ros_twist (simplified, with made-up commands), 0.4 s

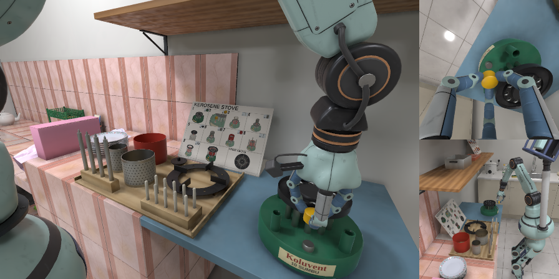R 313 -393 162, 18 1 -98, 98 8 18, 24, tips 0 -20 146, 18 10 146, -17 10 146. Base. Camera -50 -365 406, 83 45 -32, 48 -88 1

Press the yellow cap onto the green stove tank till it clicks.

twist: {linear: {x: 0.003, y: -0.004, z: -0.020}, angular: {x: 0.00, y: 0.00, z: 0.00}}
gripper: {position: 0.009}
thumb: {thumb_x: 0.000, thumb_y: 0.000, thumb_z: 0.000}
index: {index_x: 0.000, index_y: 0.000, index_z: 0.000}
middle: {middle_x: 0.000, middle_y: 0.000, middle_z: 0.000}
cmd_vel: {linear: {x: 0.000, y: 0.000}, angular: {z: 0.000}}
